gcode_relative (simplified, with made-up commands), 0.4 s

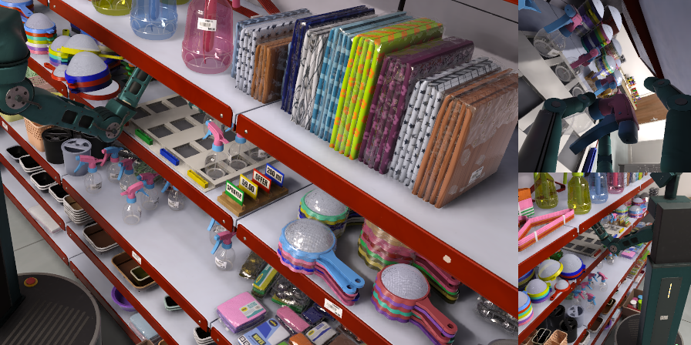R 518 357 514, 83 -50 -23, -35 -80 49, 66, tips 0 -24 153, 63 37 152, -23 13 154. Base. Camera 940 -1126 1315, -14 82 -56, 96 25 12

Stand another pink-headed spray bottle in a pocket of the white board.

G91 G1 X29.3 Y57.0 Z-13.0 A0.5 B0.2 C1.4 S51.3
